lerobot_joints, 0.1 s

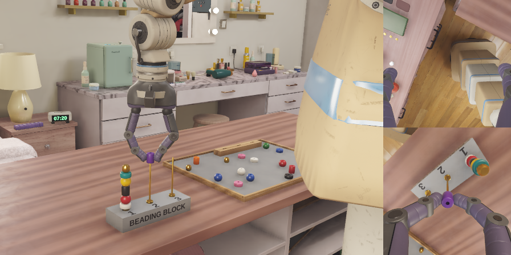R joints 100 15 -115 86 -68 11 140, 425 -176 132, 0 0 -100, 94 35 0, 11, tips 0 -13 146, 0 14 146. L joints 125 23 -122 78 -80 34 -132, 454 281 307, 0 0 -100, 0 -100 0, 126, tips 0 75 146, 0 -74 147. Torso joints 626. Base. Camera 55 604 410, 33 -91 -25, -93 -35 4
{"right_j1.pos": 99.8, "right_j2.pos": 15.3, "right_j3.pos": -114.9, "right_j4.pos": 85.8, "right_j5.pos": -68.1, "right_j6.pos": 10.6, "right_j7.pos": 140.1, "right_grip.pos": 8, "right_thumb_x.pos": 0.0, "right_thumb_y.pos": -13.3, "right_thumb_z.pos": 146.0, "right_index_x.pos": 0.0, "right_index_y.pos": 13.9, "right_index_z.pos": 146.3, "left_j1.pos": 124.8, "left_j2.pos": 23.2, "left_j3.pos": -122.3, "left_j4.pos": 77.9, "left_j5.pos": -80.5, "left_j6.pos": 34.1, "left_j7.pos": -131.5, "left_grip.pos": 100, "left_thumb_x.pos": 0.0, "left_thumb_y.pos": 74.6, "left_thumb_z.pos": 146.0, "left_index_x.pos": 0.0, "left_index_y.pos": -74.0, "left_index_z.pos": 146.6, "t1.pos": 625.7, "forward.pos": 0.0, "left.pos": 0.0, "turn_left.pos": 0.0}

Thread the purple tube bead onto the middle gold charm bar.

{"right_j1.pos": 99.0, "right_j2.pos": 15.1, "right_j3.pos": -115.2, "right_j4.pos": 85.3, "right_j5.pos": -67.7, "right_j6.pos": 10.1, "right_j7.pos": 140.0, "right_grip.pos": 0, "right_thumb_x.pos": 0.0, "right_thumb_y.pos": -8.9, "right_thumb_z.pos": 144.3, "right_index_x.pos": 0.0, "right_index_y.pos": 6.0, "right_index_z.pos": 143.4, "left_j1.pos": 124.8, "left_j2.pos": 23.2, "left_j3.pos": -122.3, "left_j4.pos": 77.9, "left_j5.pos": -80.5, "left_j6.pos": 34.1, "left_j7.pos": -131.5, "left_grip.pos": 100, "left_thumb_x.pos": 0.0, "left_thumb_y.pos": 74.6, "left_thumb_z.pos": 146.0, "left_index_x.pos": 0.0, "left_index_y.pos": -74.0, "left_index_z.pos": 146.6, "t1.pos": 625.7, "forward.pos": 0.0, "left.pos": 0.0, "turn_left.pos": 0.0}
